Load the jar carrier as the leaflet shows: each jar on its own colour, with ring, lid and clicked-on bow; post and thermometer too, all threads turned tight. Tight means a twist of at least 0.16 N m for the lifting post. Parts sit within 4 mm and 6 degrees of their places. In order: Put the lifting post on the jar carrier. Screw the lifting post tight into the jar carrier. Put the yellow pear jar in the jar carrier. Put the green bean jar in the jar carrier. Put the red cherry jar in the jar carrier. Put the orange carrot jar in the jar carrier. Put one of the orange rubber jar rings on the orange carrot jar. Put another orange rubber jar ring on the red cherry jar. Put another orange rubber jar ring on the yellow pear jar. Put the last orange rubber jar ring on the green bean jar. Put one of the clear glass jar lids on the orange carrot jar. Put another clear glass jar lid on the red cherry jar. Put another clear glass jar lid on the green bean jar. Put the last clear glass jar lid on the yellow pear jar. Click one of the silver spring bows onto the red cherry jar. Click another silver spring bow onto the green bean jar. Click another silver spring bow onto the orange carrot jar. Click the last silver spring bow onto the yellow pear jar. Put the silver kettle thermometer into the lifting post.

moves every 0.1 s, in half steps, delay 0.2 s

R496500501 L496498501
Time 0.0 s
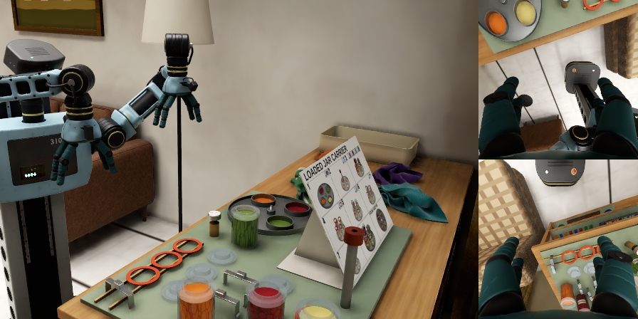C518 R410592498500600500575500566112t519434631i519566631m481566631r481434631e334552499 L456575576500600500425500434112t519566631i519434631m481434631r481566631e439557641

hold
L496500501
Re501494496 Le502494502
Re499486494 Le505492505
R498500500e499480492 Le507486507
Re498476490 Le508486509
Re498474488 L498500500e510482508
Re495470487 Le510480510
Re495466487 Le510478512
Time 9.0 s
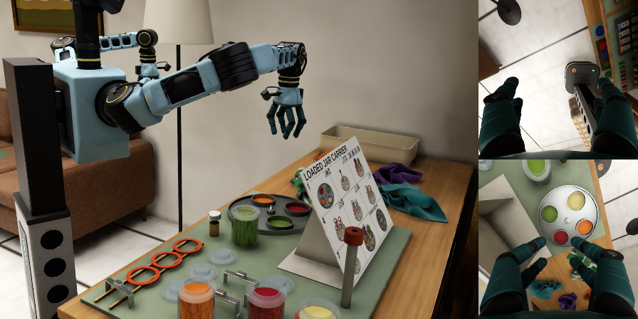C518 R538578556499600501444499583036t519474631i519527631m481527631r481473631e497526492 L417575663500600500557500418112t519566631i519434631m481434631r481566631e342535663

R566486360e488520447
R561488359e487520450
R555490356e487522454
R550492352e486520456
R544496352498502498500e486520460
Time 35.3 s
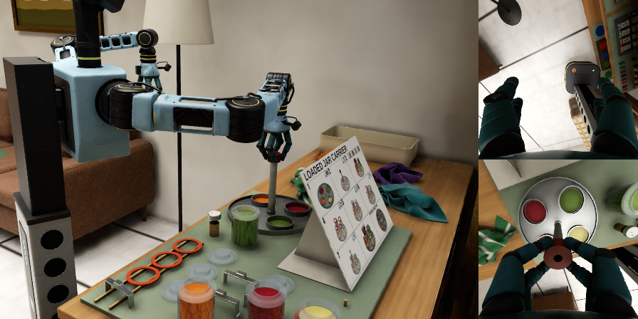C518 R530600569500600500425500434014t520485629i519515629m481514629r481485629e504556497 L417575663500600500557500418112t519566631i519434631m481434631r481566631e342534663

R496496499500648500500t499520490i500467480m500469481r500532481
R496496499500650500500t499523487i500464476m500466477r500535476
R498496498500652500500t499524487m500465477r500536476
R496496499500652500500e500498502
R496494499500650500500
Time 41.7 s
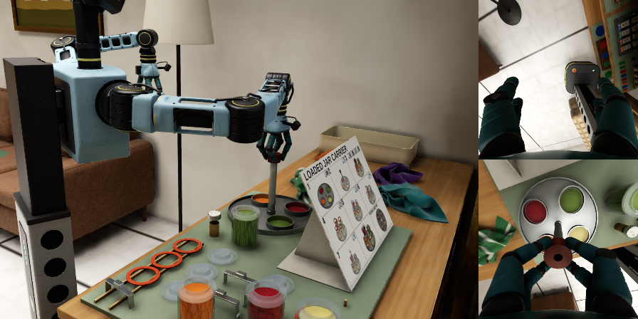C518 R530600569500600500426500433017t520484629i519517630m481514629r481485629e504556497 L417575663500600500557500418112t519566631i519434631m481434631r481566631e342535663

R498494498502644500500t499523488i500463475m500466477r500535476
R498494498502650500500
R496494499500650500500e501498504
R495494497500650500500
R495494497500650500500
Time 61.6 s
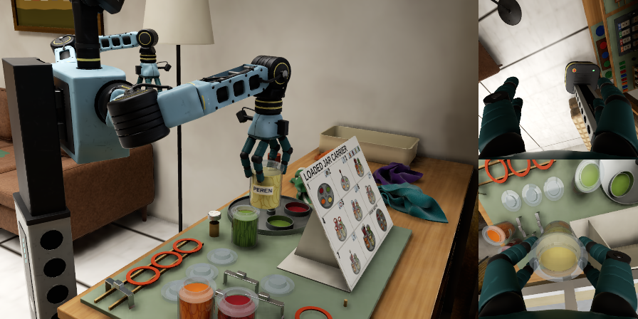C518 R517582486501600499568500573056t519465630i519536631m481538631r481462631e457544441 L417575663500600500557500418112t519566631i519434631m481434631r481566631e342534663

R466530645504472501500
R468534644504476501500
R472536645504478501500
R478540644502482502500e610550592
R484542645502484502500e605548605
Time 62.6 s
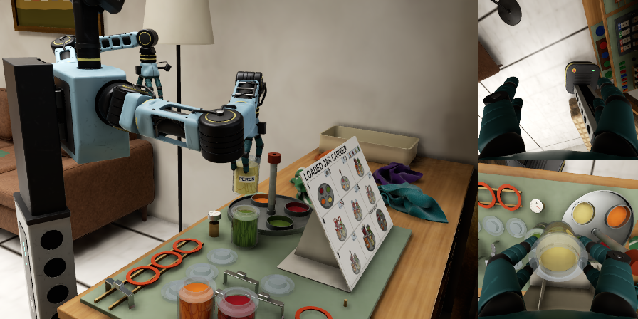C518 R508598542500600499543501590055t519465630i519536631m481538631r481462631e494559469 L417575663500600500557500418112t519566631i519434631m481434631r481566631e342535663

R505594582
R502584553
R499568529
R498542511
hold
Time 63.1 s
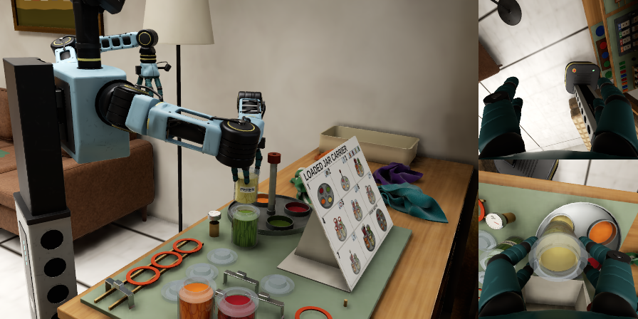C518 R509615562499600499541501591055t519465630i519536631m481538631r481462631e501568487 L417575663500600500557500418112t519566631i519434631m481434631r481566631e342535663

hold
hold
hold
hold
hold
R496510499
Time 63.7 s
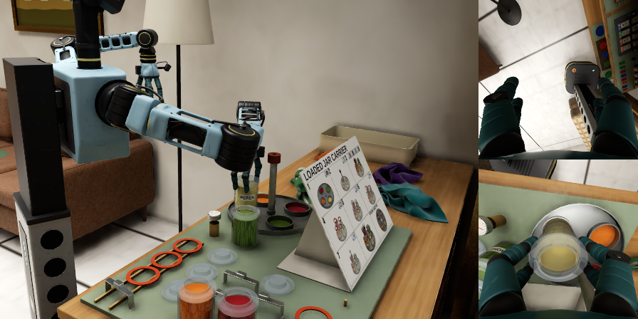C518 R509621564500600500540500592055t519465630i519536631m481538631r481462631e500570488 L417575663500600500557500418112t519566631i519434631m481434631r481566631e342535663

R495522497
R495532497
R495534497t499522495i501463488m501462489r501538489
Rt500508499i500487498m500487498r500514498
R498510498t500499500i500501500m500501500r500499500
Rt500497500i500503500m500503500r500497500
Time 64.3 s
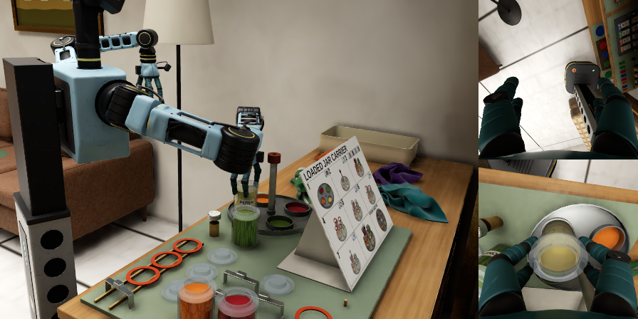C518 R509626564500600500540500591056t519464630i519536631m481538631r481462631e500572487 L417575663500600500557500418112t519566631i519434631m481434631r481566631e342535663

Rt500496500i500504500m500504500r500495500
Rt499486500i500513500m500513500r500487500
Rt499485500m500512500
Rt499490500i500508500m500506500r500494500
Rt500499500
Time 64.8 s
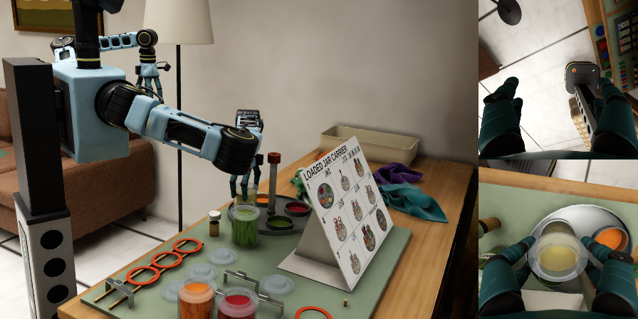C518 R509627564500600500540500591069t520457630i519543631m481544631r481455631e500572487 L417575663500600500557500418112t519566631i519434631m481434631r481566631e342535663

hold
Rm500499500r500501500
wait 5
R500500498
hold
hold
R500482498
R500462498
R500434498e507476503
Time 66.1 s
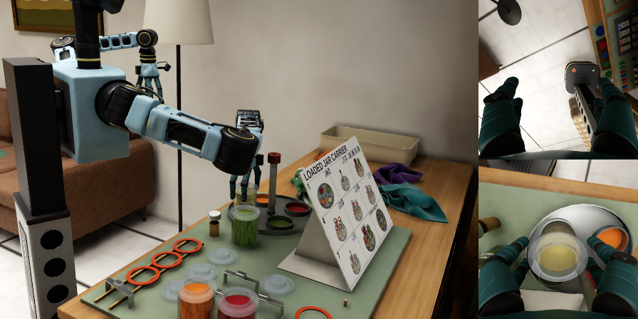C518 R509627564500600500540500592085t519449631i519550631m481551631r481449631e500572487 L417575663500600500557500418112t519566631i519434631m481434631r481566631e342535663

R498412498e509468506
R498394498e511458506
R498382498e512458510
R500378498
R498380498t500499500m500501500r500499500e511452516
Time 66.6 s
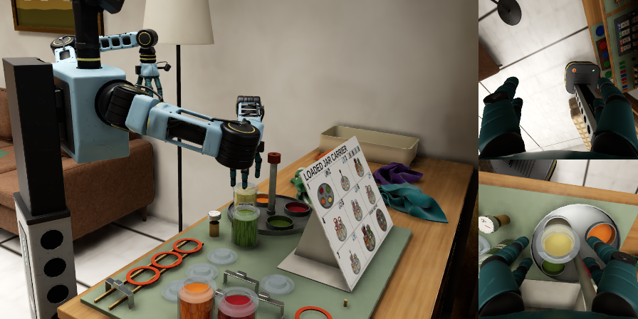C518 R509615564500600501540500592085t519450631i519550631m481550631r481450631e501568488 L417575663500600500557500418112t519566631i519434631m481434631r481566631e342535663

R498394498e510450519
R498414498e507450515
R498444498e504466511
Re503476504
hold
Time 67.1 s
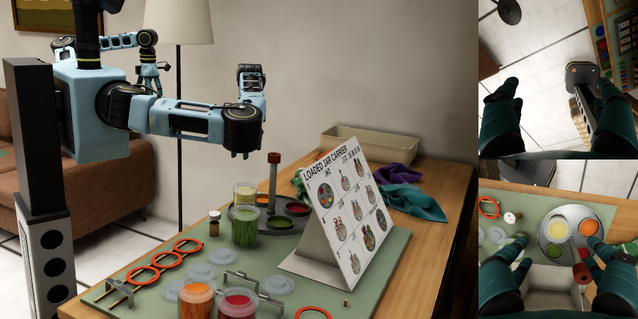C518 R509593564500600500540500591085t519449631i519550631m481551631r481449631e503558490 L417575663500600500557500418112t519566631i519434631m481434631r481566631e342535663

hold
hold
hold
hold
B502501496
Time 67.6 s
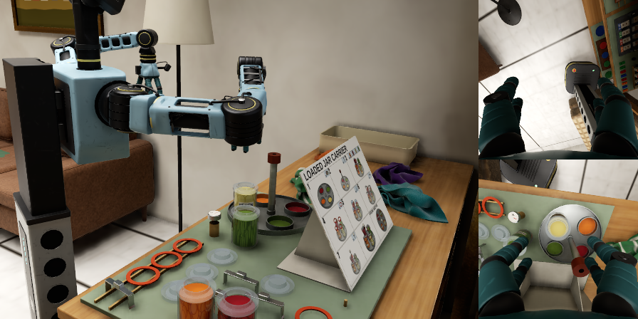C518 R509589564500600500540500591085t519449631i519550631m481551631r481449631e503555490 L417575663500600500557500418112t519566631i519434631m481434631r481566631e342535663

B506506485
B514512468
B521517452
B527521439
B531524431
B533525427
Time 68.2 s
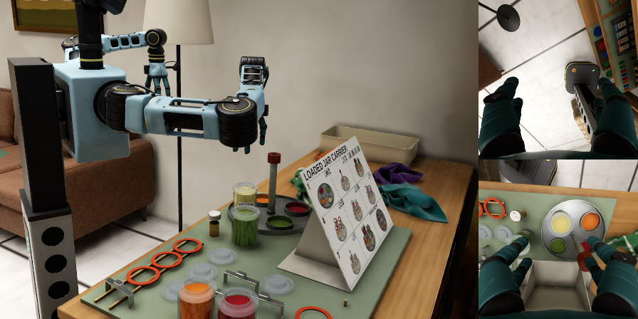C518 R511589560500600500547500588085t519449631i519550631m481551631r481449631e500555488 L428575666500600500550500413112t519566631i519434631m481434631r481566631e353535673

B532524428
B529522434
B525519444
B518515457
B511510474
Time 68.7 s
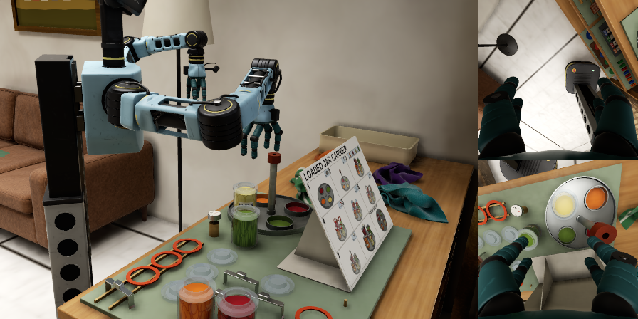C518 R519589548500600500568500574085t519449631i519550631m481551631r481449631e490555480 L464576672500600500527500404112t519566631i519434631m481434631r481566631e393535696

hold
hold
hold
hold
hold
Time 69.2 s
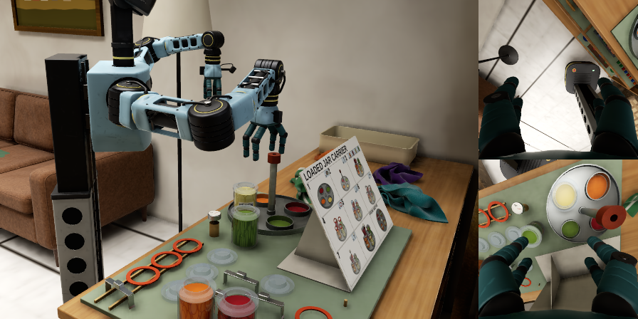C518 R521589544500600500574500568085t519449631i519550631m481551631r481449631e486555478 L476575671500600500519500402112t519566631i519434631m481434631r481566631e407535702

hold
hold
hold
hold
hold
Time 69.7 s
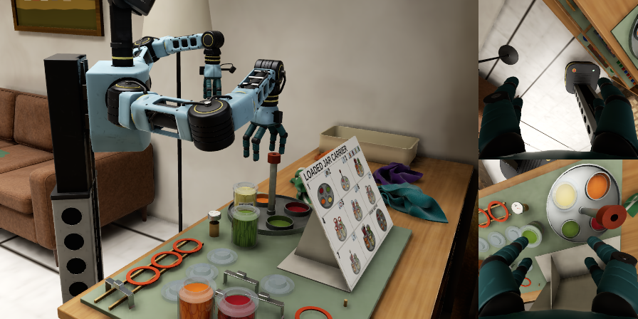C518 R521589544500600500573500568085t519449631i519550631m481551631r481449631e486555479 L476575671500600500519500402112t519566631i519434631m481434631r481566631e407535701

hold
R492512489
R485526476
R474548456500498500500
R467566441
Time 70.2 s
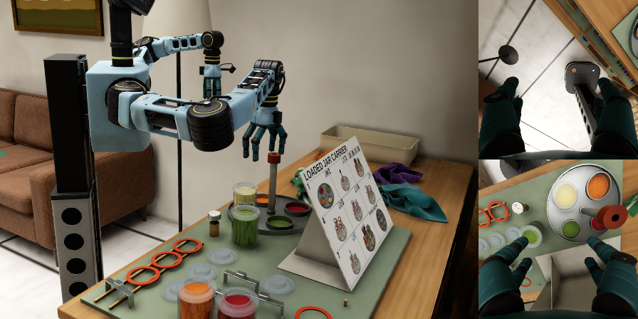C518 R520590543500600500573500568085t519449631i519550631m481551631r481449631e486555478 L476575671500600500519500402112t519566631i519434631m481434631r481566631e407535701

R460580428500496500500
R457588422
R458586424500496500500
R461580434
R470564449
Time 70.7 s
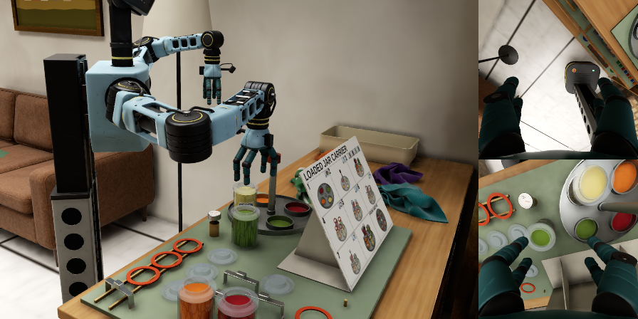C518 R514604531500600500572500569085t519449631i519550631m481551631r481449631e476559467 L476575671500600500519500402112t519566631i519434631m481434631r481566631e407535701

R479548465498498500500
R488528480
R492514491
hold
hold
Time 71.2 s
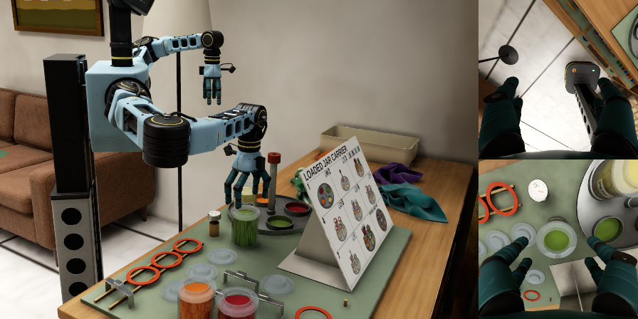C518 R509615522500600500571500570085t519449631i519550631m481551631r481449631e465560460 L476575671500600500519500402112t519566631i519434631m481434631r481566631e407535701

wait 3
R496516501
R494534501502500500500
R494554501
R496562499t500507500i500493500m500494500r500507500
R496558499t500513500i500487500m500488500r500513500
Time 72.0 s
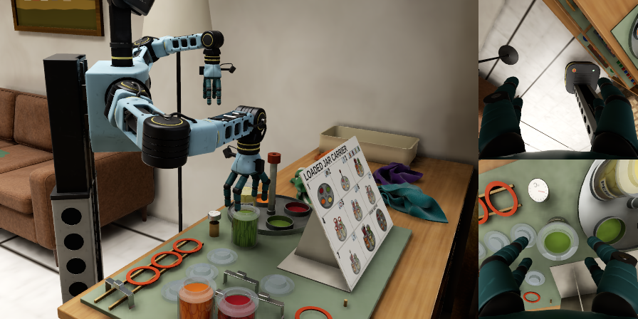C518 R509618522500600500571500570085t519449631i519550631m481551631r481449631e465560460 L476575671500600500519500402112t519566631i519434631m481434631r481566631e407535701

R496546499500500500500t500513500m500488500r500513500
R498528498t500512500i500488500m500488500r500512500
Rt500501500i500499500m500499500r500502500
Rt500512499i500481498m500481498r500519498
Rt499524495i500462490m500462491r500537491
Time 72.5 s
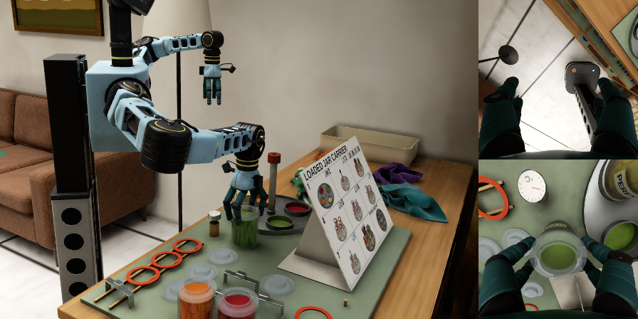C518 R508628522500600500571500570064t519460631i519540631m481542631r481459631e465563460 L476575671500600500519500402112t519566631i519434631m481434631r481566631e407535701

Rt499533491i500451481m500451482r500549482
hold
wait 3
R500482502
R507466507
R525448524500496500500
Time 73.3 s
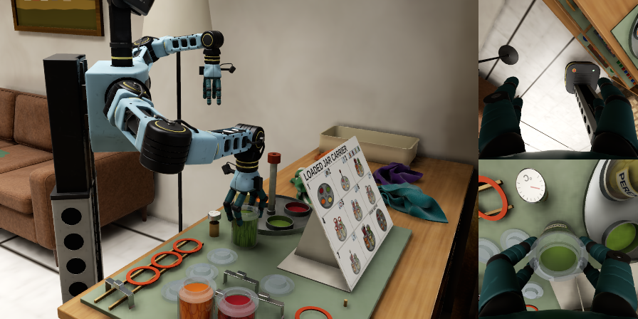C518 R508629522500600500571500570056t519464630i519537631m481538631r481463631e465563460 L476575671500600500519500402112t519566631i519434631m481434631r481566631e407535701

R542440541500494500500e553498535
R567444565500490500500
R582460579500488500500
R591476587500486498500
R592490589502486498500
